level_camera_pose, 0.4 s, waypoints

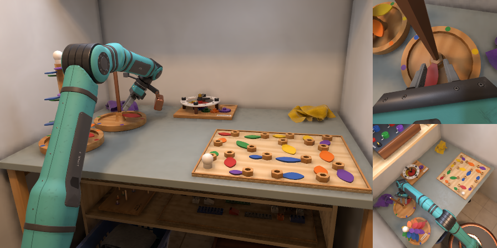R -311 372 1427, -62 77 -16, -25 0 97, 42. Base. Camera 456, -1 31 95, 100 4 0
R422593607438577484475500597042 B500500500

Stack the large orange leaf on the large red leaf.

R458588591444583504507500600042
